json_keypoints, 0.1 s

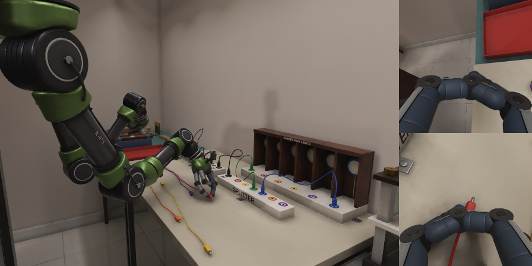R 570 -60 15, -7 -73 -68, -90 -24 36, 0, tips 0 -8 144, 12 -22 97, -12 12 143. L 408 457 176, -25 78 -57, 92 0 -40, 0, tips 0 11 146, 12 21 97, -12 -24 147. Base. Camera 82 -842 419, 48 86 -19, 87 -49 0
{"right": {"points": [578.6, 27.3, 97.0, 578.8, -57.6, 11.5, 560.8, -62.4, 18.7], "thumb": [0.0, -8.0, 143.7], "index": [11.5, -21.7, 97.2], "middle": [-11.5, 12.1, 143.4]}, "left": {"points": [438.0, 363.6, 244.8, 416.8, 457.0, 171.8, 398.5, 457.0, 179.8], "thumb": [0.0, 11.0, 145.9], "index": [11.5, 21.5, 97.3], "middle": [-11.5, -24.4, 146.6]}, "base": [0.0, 0.0, 0.000]}

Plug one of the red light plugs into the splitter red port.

{"right": {"points": [584.0, 18.5, 142.9, 585.5, -57.3, 49.4, 566.1, -60.3, 53.7], "thumb": [0.0, 5.9, 137.3], "index": [11.5, -22.0, 97.3], "middle": [-11.5, -9.2, 131.5]}, "left": {"points": [437.7, 363.5, 244.9, 416.6, 457.0, 172.0, 398.2, 456.9, 180.0], "thumb": [0.0, 11.1, 145.8], "index": [11.5, 21.7, 97.8], "middle": [-11.5, -24.3, 146.7]}, "base": [0.0, -0.1, 0.000]}
